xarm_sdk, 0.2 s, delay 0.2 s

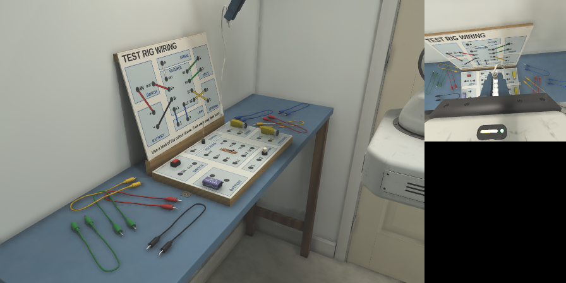R 607 -21 1239, 51 1 -86, 1 -100 0, 10. Base. Camera 91 908 1346, 48 -77 -43, -85 -53 0
arm.set_servo_cartesian([606.8, -21.5, 1238.8, -179.8, -30.9, 0.2])
arm.set_gripper_position(81)
base.move(0.0, 0.0, 0.0)

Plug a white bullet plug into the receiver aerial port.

arm.set_servo_cartesian([606.5, -21.4, 1239.1, -179.8, -30.9, 0.2])
arm.set_gripper_position(0)
base.move(0.2, 0.0, 0.0)
